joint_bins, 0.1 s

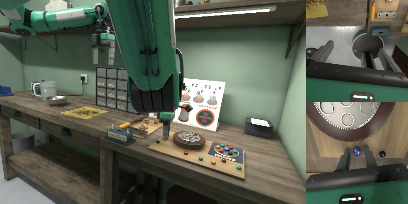R joints 28 -7 -29 58 8 -86 97, 602 -22 23, 1 0 -100, -93 -37 0, 32. L joints 51 57 -57 122 -108 100 -123, 477 278 328, 0 0 -100, 0 -100 0, 110. Torso joints 900. Base. Camera 5 -398 318, 77 60 -20, 62 -78 7

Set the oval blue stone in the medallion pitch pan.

128 128 128 127 128 128 128 1 128 128 128 128 128 128 128 255 128 128 128 128
